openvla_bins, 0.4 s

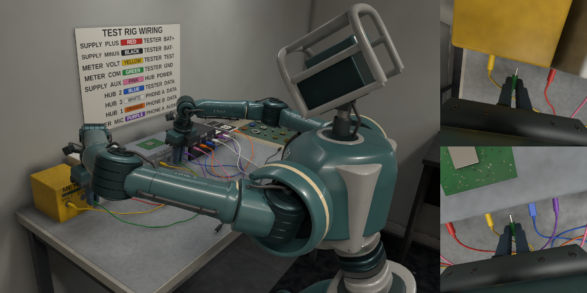R -152 48 1304, -19 86 47, 59 -28 75, 9. L -362 150 1035, -18 86 48, 59 -29 75, 9. Base. Camera 611, 4 -92 -38

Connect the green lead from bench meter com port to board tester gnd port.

126 129 130 128 128 127 1 126 128 130 128 128 128 0 128 128 128
